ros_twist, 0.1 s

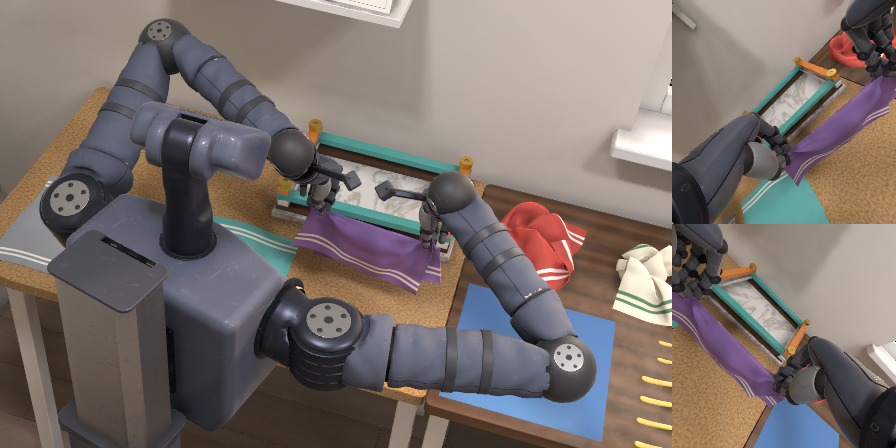R 453 -202 957, 0 0 -100, 91 42 0, 0, tips 16 37 125, 21 49 125, 5 49 125, -12 47 122, -28 60 108. L 404 -16 958, 0 0 -100, -100 -7 0, 0, tips 16 -45 122, 19 -59 126, 4 -59 124, -12 -53 122, -28 -55 109. Base. Camera -729 -630 2144, 65 33 -69, 52 -85 8

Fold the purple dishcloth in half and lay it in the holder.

right_twist: {linear: {x: -0.080, y: -0.035, z: -0.042}, angular: {x: 0.00, y: 0.00, z: 0.00}}
right_gripper: {position: 0.000}
right_thumb: {thumb_x: 0.000, thumb_y: 0.000, thumb_z: 0.000}
right_index: {index_x: 0.000, index_y: 0.000, index_z: 0.000}
right_middle: {middle_x: 0.000, middle_y: 0.000, middle_z: 0.000}
right_ring: {ring_x: 0.000, ring_y: 0.000, ring_z: 0.000}
right_little: {little_x: 0.000, little_y: 0.000, little_z: 0.000}
left_twist: {linear: {x: -0.093, y: -0.032, z: -0.047}, angular: {x: 0.00, y: 0.00, z: 0.00}}
left_gripper: {position: 0.000}
left_thumb: {thumb_x: 0.000, thumb_y: 0.000, thumb_z: 0.000}
left_index: {index_x: 0.000, index_y: 0.000, index_z: 0.000}
left_middle: {middle_x: 0.000, middle_y: 0.000, middle_z: 0.000}
left_ring: {ring_x: 0.000, ring_y: 0.000, ring_z: 0.000}
left_little: {little_x: 0.000, little_y: 0.000, little_z: 0.000}
cmd_vel: {linear: {x: 0.000, y: 0.000}, angular: {z: 0.00}}
